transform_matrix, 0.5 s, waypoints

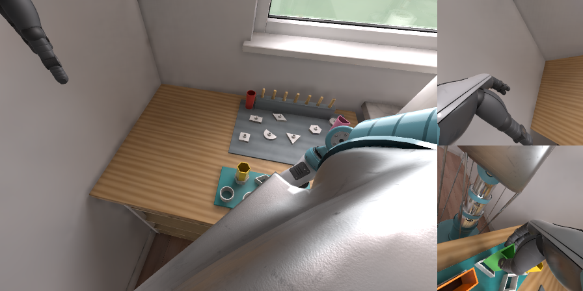R 124 -331 125, 0 -1 -100, 37 93 -1, 27, tips 15 25 124, 22 66 125, 4 68 125. L 472 -27 499, 0 0 -100, -100 0 0, 96, tips 15 12 123, 21 -106 124, 4 -106 125. Base. Head -40 54. Camera 81 -47 661, 45 -38 -81, -64 -77 0
right matrix: -0.927 0.375 -0.003 0.124 0.375 0.927 -0.006 -0.331 0.000 -0.007 -1.000 0.125; gripper: 0.027; thumb: 0.015 0.025 0.124; index: 0.022 0.066 0.125; middle: 0.004 0.068 0.125
left matrix: 0.001 -1.000 0.000 0.472 -1.000 -0.001 0.000 -0.027 0.000 0.000 -1.000 0.499; gripper: 0.096; thumb: 0.015 0.012 0.123; index: 0.021 -0.106 0.124; middle: 0.004 -0.106 0.125
base: 0.000 0.000 0.000
head: -0.696 0.941

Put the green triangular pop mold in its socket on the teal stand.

right matrix: -0.938 0.347 0.015 0.124 0.347 0.938 0.001 -0.332 -0.014 0.006 -1.000 0.105; gripper: 0.012; thumb: 0.015 0.034 0.122; index: 0.021 0.062 0.124; middle: 0.005 0.062 0.123
left matrix: 0.001 -1.000 -0.001 0.472 -1.000 -0.001 0.000 -0.027 0.000 0.001 -1.000 0.499
head: -0.694 0.939
